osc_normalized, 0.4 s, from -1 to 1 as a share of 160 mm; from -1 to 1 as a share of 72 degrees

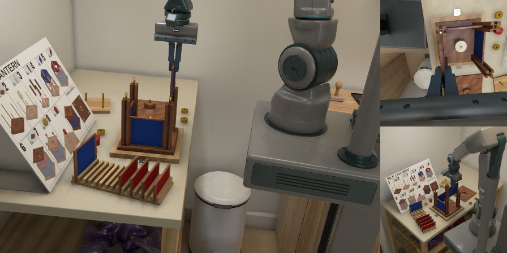R 407 -40 252, 0 1 -100, 99 14 0, 4. Base. Camera 171 1045 619, 14 -89 -44, -98 -20 8

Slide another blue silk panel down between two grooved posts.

[0.002, 0.001, -0.050, 0.000, 0.000, 0.000, 1.00, 0.000, 0.000, 0.000]
